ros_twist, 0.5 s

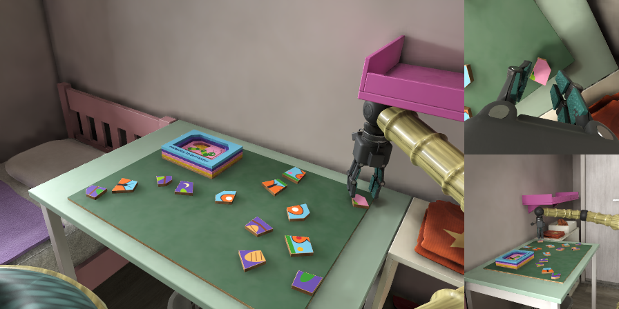R 705 -623 60, 0 0 -100, -8 -100 0, 48. Camera -114 -228 619, 87 -4 -49, -3 -100 2

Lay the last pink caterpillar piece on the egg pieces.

twist: {linear: {x: 0.002, y: 0.003, z: -0.001}, angular: {x: 0.00, y: 0.00, z: 0.00}}
gripper: {position: 0.048}
